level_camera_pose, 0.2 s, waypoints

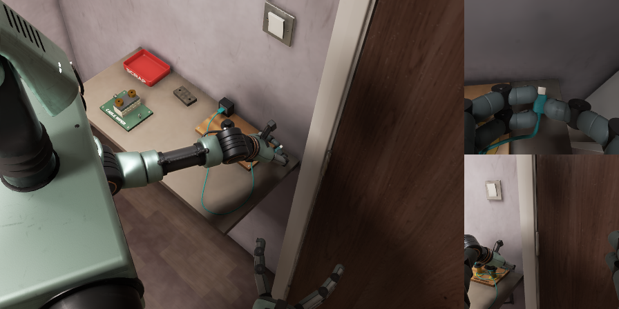R 141 860 390, 38 -7 92, 92 -4 -38, 126, tips 0 -75 146, 12 74 147, -12 74 147. L 155 1121 831, 57 68 46, 63 0 -78, 4, tips 0 10 130, 12 -12 133, -12 -11 130. Base. Camera 1195, 2 81 59, 100 -2 0
R535715347538493592592496462126t500500500i500500500m500500500 L539780458557568546563500422004t500500500i500500500m500500500 B500500500

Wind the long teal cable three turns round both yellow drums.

L537780468555567550567500426000t500484489i500518490m500510494
